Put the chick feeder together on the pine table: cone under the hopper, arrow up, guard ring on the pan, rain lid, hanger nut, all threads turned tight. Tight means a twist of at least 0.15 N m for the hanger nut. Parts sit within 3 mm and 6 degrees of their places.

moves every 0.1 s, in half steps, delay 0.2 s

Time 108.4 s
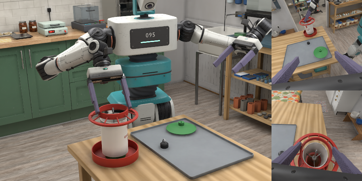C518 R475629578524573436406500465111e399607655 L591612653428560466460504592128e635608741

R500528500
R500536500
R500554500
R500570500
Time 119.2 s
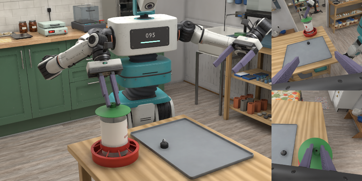C518 R475624577523577440406500465026e402606652 L591612653428560466460504592128e635608741

R500524500
R500518500
R500510500
hold
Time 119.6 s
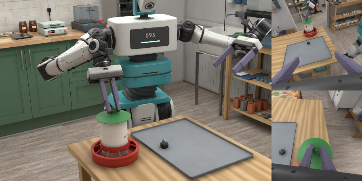C518 R475630577523577440406500465026e401608653 L591612653428560466460504592128e635608741

hold
R500502500500500500530
hold
R500500500
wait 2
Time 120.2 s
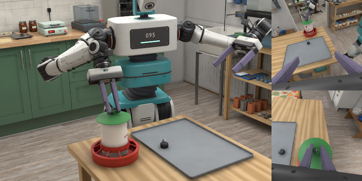C518 R475630577523577440406500465042e401608654 L591612653428560466460504592128e635608741

hold
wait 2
R500480500503494503500
R501458503506486508500
R503440503509480511500
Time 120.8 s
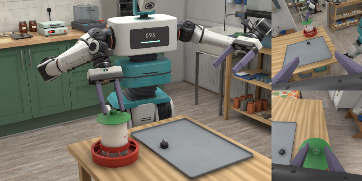C518 R475630577523577440406500465056e401608654 L591612653428560466460504592128e635608741

R506436506513476513500
R518448510514474515500
R535470514514472515500
R555502519513472517500
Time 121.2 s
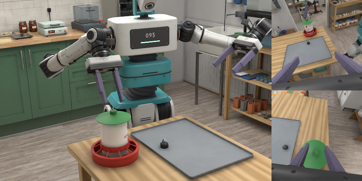C518 R476618578525582448412496452056e406602648 L591612653428560466460504592128e635608741

R569528521513472517500
R576542524514470515500
R574550523512470515486
R568558523512472515500
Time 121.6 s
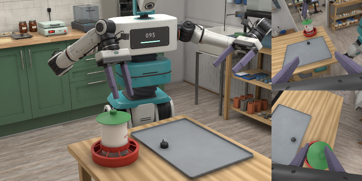C518 R489619583523591464428491432056e421599639 L591612653428560466460504592128e635608741

R562564521514472515500
R557572519514472515500
R551576518511472517500
R549580519511472517500
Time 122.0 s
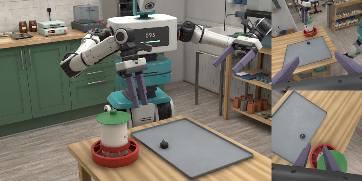C518 R502630587519595477443491418042e431600637 L591612653428560466460504592128e635608741

R547578516514472515500
R545576516514472515500
R544570515513472513500
R537560515509478511500
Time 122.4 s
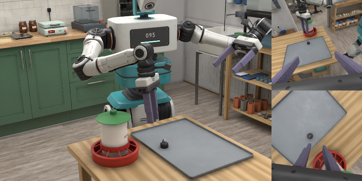C518 R513647591510599490463494407042e445603636 L591612653428560466460504592128e635608741

R528548510506484508500
R519532506504488506500
R511518504503492503500
hold
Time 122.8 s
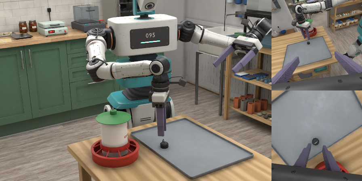C518 R521661594502600498480499402042e457605636 L591612653428560466460504592128e635608741

R502502501
R500500500
hold
hold
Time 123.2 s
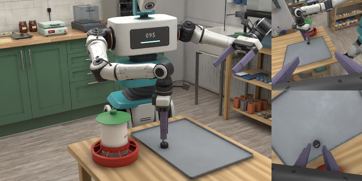C518 R522663595500600500484500401042e460605637 L591612653428560466460504592128e635608741

hold
R500506500500510500500
R500514500500522500500
R502526501500530500500
R502534501500532500500
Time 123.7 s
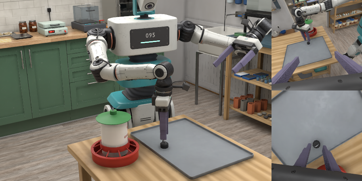C518 R522664595500600500476500403042e460606637 L591612653428560466460504592128e635608741

R502540501500522500500
R500540500500508500486
R500528500
hold
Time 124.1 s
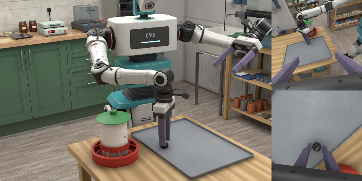C518 R522673595500600500461500408042e461610638 L591612653428560466460504592128e635608741

R500502500
hold
hold
hold
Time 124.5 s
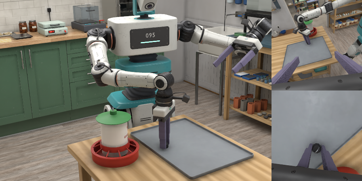C518 R522674595500600500461500408031e461610638 L591612653428560466460504592128e635608741

R500500500500500500496
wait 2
R500486500500494500500 L480508489500498500496
R498470499500486500500 L457516477500494500500
R497450497500478500500 L438522466502492501500
R492438497500472500500 L425526460502490501500
R481430494500468500500 L416530454501490498500
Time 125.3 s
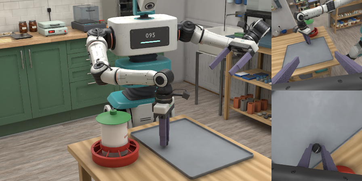C518 R522668595500600500470500405031e460607637 L583615648429560464457503590124e634610738

R467430491502464501500 L411532452501490498500
R458430488502462501500 L409532450500488500500
R453432488500462500500 L411534451502488501500
R450432487499462502500 L411532452502488501500
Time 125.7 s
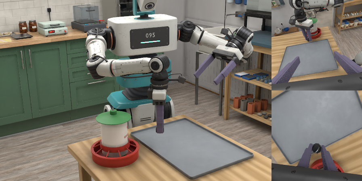C518 R517654593500600500493500400031e457602636 L566621639432561460451503587124e631614731

R448432484501462503500e463444496 L409532452500488500500
R450432485502464501500e465440497 L411532451500488500500
R450432485500464500500 L411532451500488500500
R450436487500462500500 L411534451500488500500
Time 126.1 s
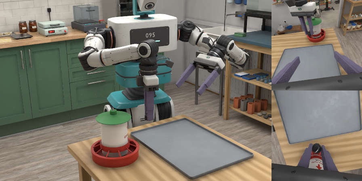C518 R506639590500600500522500402031e449592634 L546628628436562455444502582124e624618719

R448436484500462500500e466434505 L411534451501488498500
R444444483502462501500e468434508 L413534451503488499500
R441454482500464500500e467452510 L413532451502488501500
R436476482500464500500e463476509 L411534451500488500500
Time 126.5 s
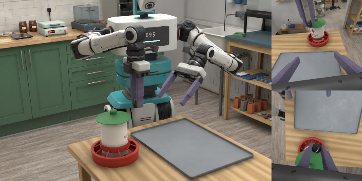C518 R495625586500600500548500412031e442581634 L527635617440563450437502578124e612622706

R432492481499464502500 L411536451501488498500
R439504481499470502500 L413534451501488498500
R448508484500476500500 L415536452502488501500
R465508490500484500500 L419540453502488501500
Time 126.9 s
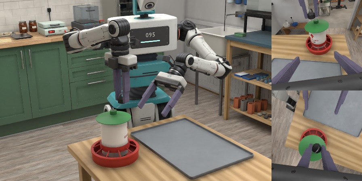C518 R481621582500600500570500428031e434575636 L507642606445563446431501572124e596624695

R479504493499490502500 L426548456501488498500
R491502497 L444550466501490498500
L462550476500492500500
R500500500500500500500 L479538487500494500500
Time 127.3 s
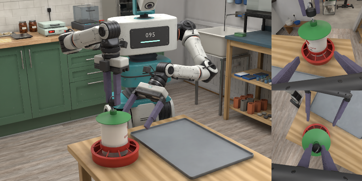C518 R474622580500600500577500437031e429575637 L490651597449564442425501566124e578624687

L488526492500496500500
hold
hold
hold
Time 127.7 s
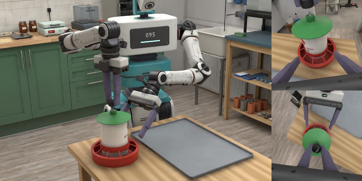C518 R474622580500600500577500437031e429575637 L485658594452564441423500563124e570626687

hold
R501510503 L489512488
R501518503503500499500 L481524476
R498520499 L482524479
R500516500 L489518488
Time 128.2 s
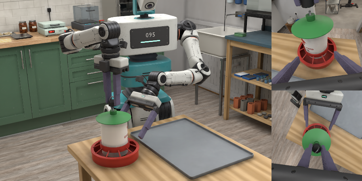C518 R474623580500600500577500437031e429576637 L484659593452564440423500563124e569626687

R502514501 L495516496
R500520500 L501518498
hold
hold
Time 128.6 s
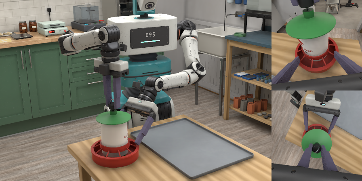C518 R474626581500600501577501437031e429578637 L482664590452564440423500563124e564626686

R501508498 L501508498
hold
R501508498500508500500
R501508498500546500500
R499508497500586500500
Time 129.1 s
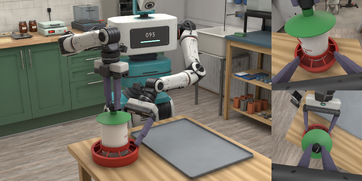C518 R474627581500600501577500436031e429578637 L481664590451564440423500563124e564626686

R499508497500606500500
R499508497500612500500
R498508499500612500500
R498508499502612501500
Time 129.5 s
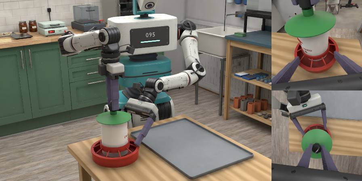C518 R474627581500600500535500406031e428578637 L481664590451564440423500563124e564626686

R500508500502612501500
R499506502502612501500
R499506502502612501500
R499506502502612501500
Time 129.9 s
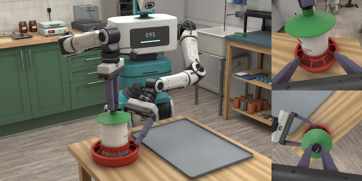C518 R474627580500600500445500417031e428578637 L481664590451564440423500563124e564626686

R499506502502612501500
R501506503502612501500
R501506503502612501500
R501506503503612499500
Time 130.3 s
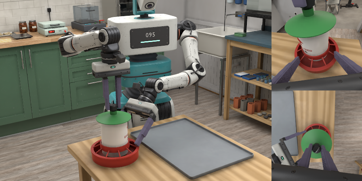C518 R474627580500600500401500485031e429579637 L481664589451564440423500563124e564626686

R504504501501612498500e495496502
R504504501500612500500
R504504501502610501500
R504504501503610499500
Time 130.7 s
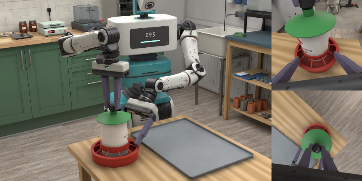C518 R474627580500600500416500555031e428578637 L481664590451564440423500563124e564626686

R504504499501612498500
R504504499500612500500
R504504499500612500500
R505502498501604498512
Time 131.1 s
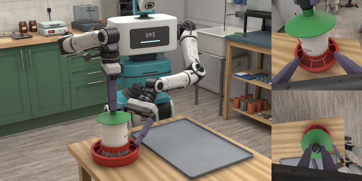C518 R474627581500600500484500599031e428578637 L481664590451564440423500563124e564626686

R505502498501568498500
R505502498501530498500
hold
hold
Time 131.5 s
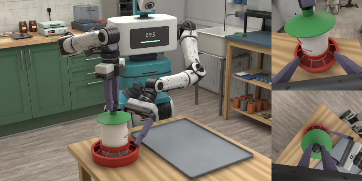C518 R474627581500600500551500586031e428578637 L481664590451564440423500563124e564626686

hold
hold
hold
hold
hold
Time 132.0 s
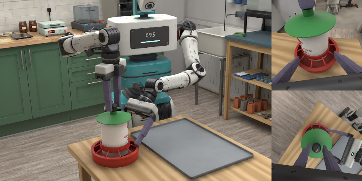C518 R474627581501600501554499584043e429579637 L481664589451564440423500563124e564626686

hold
R499502497
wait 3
R500502500500456500500
R500500500500412500500
R498500499500396500500
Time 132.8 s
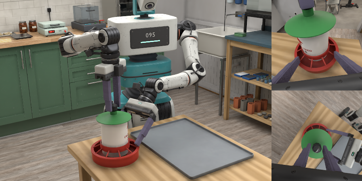C518 R474627580501600500551499586043e428579637 L481664589451564440423500563124e564626686

R499500497500394500500
R501502498498392499500
R500500500498392499500
R500500500500394500500
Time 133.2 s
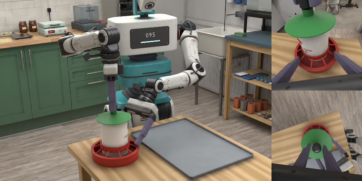C518 R474627580500600501485499599043e429579637 L481664589451564440423500563124e564626686

R500500500500394500500
R501502498500392500500
R499500497500394500500
R498500499500394500500
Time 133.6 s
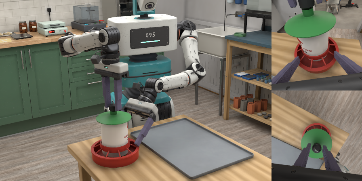C518 R474627581500600500413500549043e428579637 L481664589451564440423500563124e564626686

R500500500500392500500
R501502498500392500500
R501502498501394498500
R500500500501394498500
